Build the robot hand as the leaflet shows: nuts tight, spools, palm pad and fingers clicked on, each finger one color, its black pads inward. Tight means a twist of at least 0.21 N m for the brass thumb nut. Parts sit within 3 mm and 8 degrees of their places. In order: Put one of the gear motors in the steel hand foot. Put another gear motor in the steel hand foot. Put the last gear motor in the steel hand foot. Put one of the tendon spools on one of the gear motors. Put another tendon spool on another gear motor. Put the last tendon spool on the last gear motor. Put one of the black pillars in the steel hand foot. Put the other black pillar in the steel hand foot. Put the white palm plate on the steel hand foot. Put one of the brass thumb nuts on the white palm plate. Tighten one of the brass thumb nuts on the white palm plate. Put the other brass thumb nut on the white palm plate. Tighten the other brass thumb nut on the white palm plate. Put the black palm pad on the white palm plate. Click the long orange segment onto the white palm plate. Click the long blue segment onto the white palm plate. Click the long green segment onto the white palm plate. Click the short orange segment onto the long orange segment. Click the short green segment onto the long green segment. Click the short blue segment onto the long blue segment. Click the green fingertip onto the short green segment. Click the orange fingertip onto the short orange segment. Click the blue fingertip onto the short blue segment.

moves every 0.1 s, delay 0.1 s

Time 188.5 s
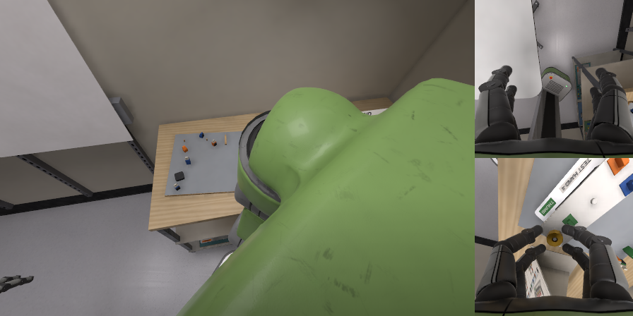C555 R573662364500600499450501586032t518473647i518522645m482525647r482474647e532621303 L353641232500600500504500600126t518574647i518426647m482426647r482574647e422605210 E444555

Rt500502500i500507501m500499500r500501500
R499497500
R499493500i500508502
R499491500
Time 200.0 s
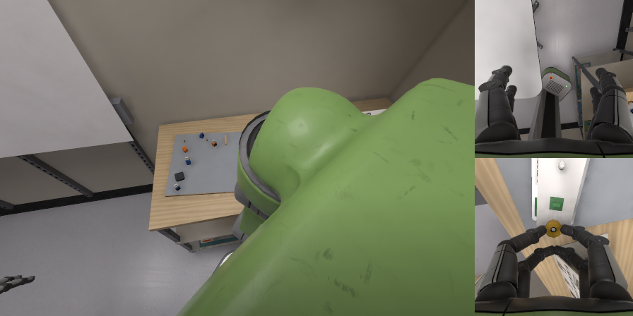C555 R577663363500600500518500598020t518482646i518518646m482505641r482496641e534624304 L353642232500600500504500600126t518574647i518426647m482426647r482574647e422606210 E444555

R499500497501517500500
R499500497501517500500
R499500497500515500500
R500500498500509500500
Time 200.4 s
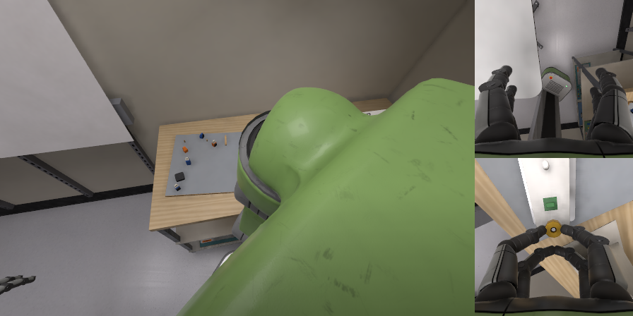C555 R577663362500600500541500591020t518482646i518518646m482505641r482496641e534626304 L353642232500600500504500600126t518574647i518426647m482426647r482574647e422606210 E444555

hold
hold
Rt501526488i499465481m500478487r500522487
Rt500509497i500487496m500492497r500508497
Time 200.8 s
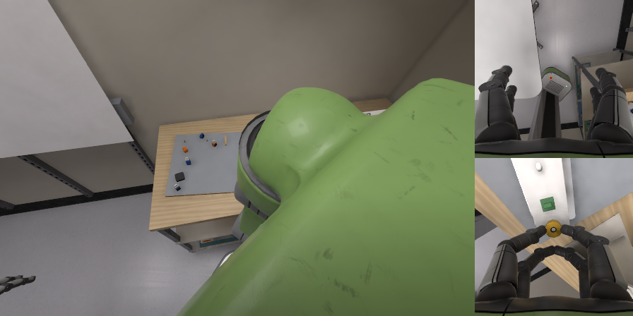C555 R577663362500600500546500589020t518482646i518518646m482505641r482496641e534626304 L353642232500600500504500600126t518574647i518426647m482426647r482574647e422606210 E444555

Rt500499500i500500501m500501500r500499500
Rt500499500i500501500
Rt500499499i500501499m500501499r500499499
Rt500498500i500501500m500501500r500499500
Rt500496500i500504500m500507501r500493501
